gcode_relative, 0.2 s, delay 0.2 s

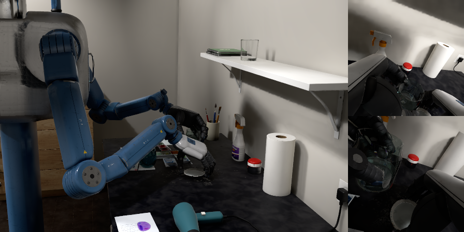R 622 -154 25, 11 24 -96, 97 -22 6, 86, tips 22 11 177, 30 115 178, 5 120 179, -18 113 173, -39 115 155. L 640 -64 151, 5 -79 -61, -100 -6 0, 64, tips 22 -20 177, 30 -104 178, 5 -106 178, -18 -101 172, -38 -122 156. Camera 182 -1675 663, 21 95 -24, 98 -21 2

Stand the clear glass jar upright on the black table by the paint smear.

T1 G91 G1 X0.0 Y0.0 Z0.0 A0.0 B0.0 C0.0 S89.7
T1 M100 (thumb) -0.1 -2.5 0.0
T1 M100 (index) 0.1 2.2 0.0
T1 M100 (middle) -0.1 2.3 0.1
T1 M100 (ring) -0.1 2.2 0.0
T1 M100 (little) 0.0 2.0 0.0
T2 G91 G1 X0.0 Y0.0 Z0.0 A0.0 B0.0 C0.0 S49.4
